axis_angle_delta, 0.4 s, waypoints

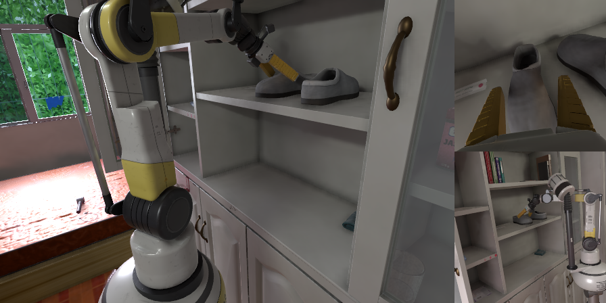R 383 496 536, 65 44 -62, 51 -86 -7, 111. Camera 245 -497 603, -9 94 -34, 100 7 -6

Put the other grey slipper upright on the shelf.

position: -4.5 -11.8 2.6; rotation: 0.40 -0.63 0.66 12.0
